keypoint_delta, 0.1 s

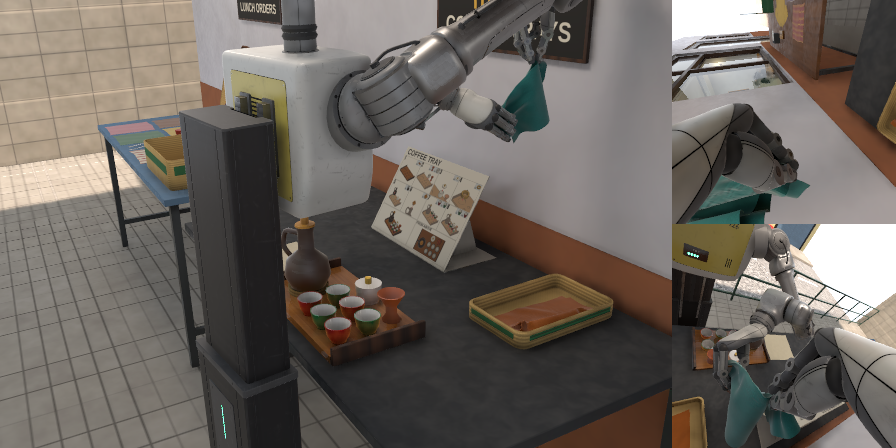R 441 203 1548, 1 100 0, -96 1 28, 0, tips 17 40 136, 27 53 135, 8 54 136, -11 47 60. L 381 371 1514, 77 52 38, -44 0 90, 0, tips 17 -44 135, 25 -53 135, 7 -52 136, -11 -51 131. Base. Camera 828, -1 36 93, 100 4 0

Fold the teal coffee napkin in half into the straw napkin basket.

R500500500t502520493i496491497m499491495r500500500 L498498501499502499499502499t502480492i497511495m499506497r500500500 B500500500
